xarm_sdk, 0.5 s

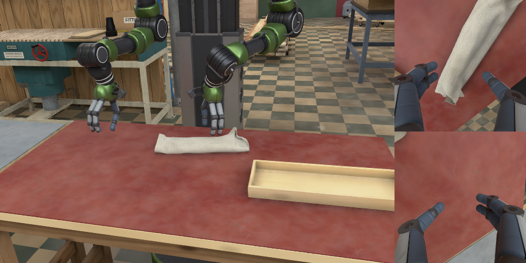R 329 -252 102, 34 -4 -94, 92 -22 34, 59, tips 0 -39 146, 12 38 146, -12 37 147. L 220 79 84, 12 -5 -99, -81 -59 -7, 83, tips 0 50 146, 12 -50 147, -12 -49 147. Base. Camera 1288 367 559, -87 -27 -41, -28 96 -5
right.set_servo_cartesian([328.8, -252.2, 102.0, 160.3, -2.0, 77.1])
right.set_gripper_position(400)
right.move_thumb(0.0, -38.9, 145.8)
right.move_index(11.5, 37.5, 146.4)
right.move_middle(-11.5, 37.5, 147.0)
left.set_servo_cartesian([220.2, 78.5, 83.6, -176.1, -6.2, -54.5])
left.set_gripper_position(560)
left.move_thumb(0.0, 50.5, 145.6)
left.move_index(11.5, -49.9, 146.7)
left.move_middle(-11.5, -49.5, 146.8)
base.move(0.0, 0.0, 0.0)

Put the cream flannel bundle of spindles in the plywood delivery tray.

right.set_servo_cartesian([340.3, -269.2, 101.5, 159.5, -0.1, 80.1])
right.set_gripper_position(403)
right.move_thumb(0.0, -39.2, 145.8)
right.move_index(11.5, 37.9, 146.5)
right.move_middle(-11.5, 37.9, 147.0)
left.set_servo_cartesian([228.8, 50.8, 81.0, -177.2, -0.4, -75.5])
left.set_gripper_position(564)
left.move_thumb(0.0, 50.8, 145.5)
left.move_index(11.5, -50.3, 146.7)
left.move_middle(-11.5, -50.4, 146.7)
base.move(0.0, 0.1, 0.0)
